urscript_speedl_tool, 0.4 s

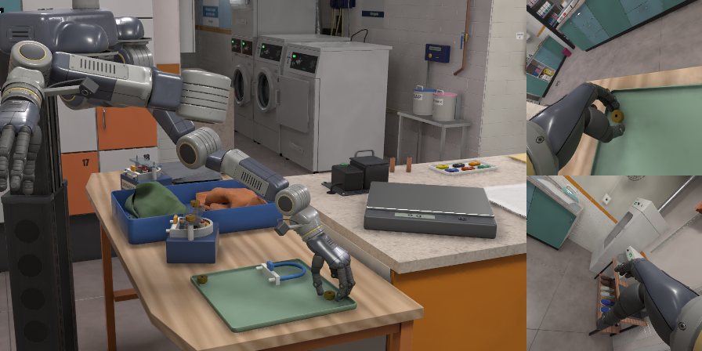R -362 274 970, 0 94 -34, 13 -34 -93, 96, tips 15 -12 123, 21 106 124, 4 106 125, -13 107 122, -28 104 102. L 163 677 1474, 0 100 0, -85 0 52, 33, tips 15 -23 124, 24 -71 125, 6 -71 125, -10 -40 66, -21 -39 60. Base. Camera 699, 0 26 97, 100 -1 0

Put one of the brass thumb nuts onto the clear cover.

speedl(in_tool([0.000, 0.000, 0.000, 0.00, 0.00, 0.00]), a=5) # right
rq_move(0) # right
set_thumb([0.000, 0.000, 0.000]) # right
set_index([0.000, 0.000, 0.000]) # right
set_middle([0.000, 0.000, 0.000]) # right
set_ring([0.000, 0.000, 0.000]) # right
set_little([0.000, 0.000, 0.000]) # right
speedl(in_tool([-0.003, 0.004, 0.000, 0.00, 0.00, 0.00]), a=5) # left
rq_move(167) # left
set_thumb([0.000, 0.000, 0.000]) # left
set_index([0.000, 0.000, 0.000]) # left
set_middle([0.000, 0.000, 0.000]) # left
set_ring([0.000, 0.000, 0.000]) # left
set_little([0.000, 0.000, 0.000]) # left
set_base([0.000, 0.000, 0.000])
